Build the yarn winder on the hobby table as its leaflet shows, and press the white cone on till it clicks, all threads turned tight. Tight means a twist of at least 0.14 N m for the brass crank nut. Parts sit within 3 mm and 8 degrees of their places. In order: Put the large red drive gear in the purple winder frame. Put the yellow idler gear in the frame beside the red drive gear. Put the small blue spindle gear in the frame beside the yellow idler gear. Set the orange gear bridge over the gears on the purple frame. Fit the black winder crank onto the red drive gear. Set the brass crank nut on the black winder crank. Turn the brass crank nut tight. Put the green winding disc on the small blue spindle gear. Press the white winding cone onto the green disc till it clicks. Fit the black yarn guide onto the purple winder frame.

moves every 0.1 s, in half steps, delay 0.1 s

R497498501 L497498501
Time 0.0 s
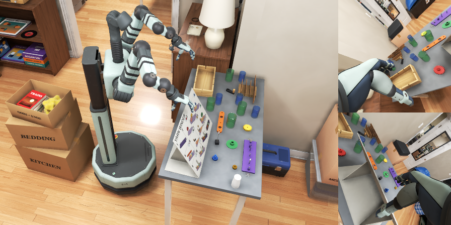C545 R521771523500600501599500510081t513490603i518589604m503590605r489590602e468712572 L528765628500600501400500490081t513510603i518411604m503411605r489410602e461714676

R497494501 L497494501
R497482501e502484501 L497482503e502484501
R497466503e504466501 L497468503e504466501
R497452503e502454501 L497452503e502454501
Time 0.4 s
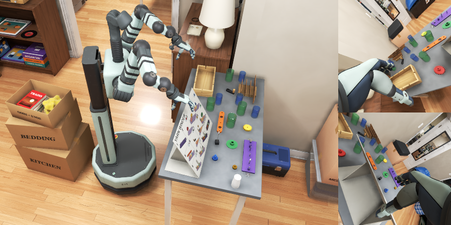C545 R521767523500600501599500510081t513490603i518589604m503590605r489590602e467708572 L528761628500600501400500490081t513510603i518411604m503411605r489410602e461710676

R497444503e498454499 L497444501e499454497
R497446501e498456499 L497446501e498456495
R497450501e498458499 L497452501e499458497
R497456501e500458500 L497458501e502460501
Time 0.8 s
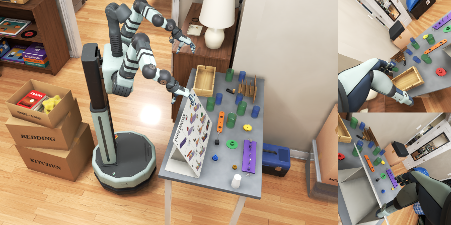C545 R521756523500600501599500510081t513490603i518589604m503590605r489590602e467699572 L528750628500600501400500490081t513510603i518411604m503411605r489410602e460700675

R497456501e502458501 L497458501e502458501
R499458504e504458501 L497458503e502458501
R497460503e504460501 L497460503e504458501
R497468503e508462501 L497470503e507462505
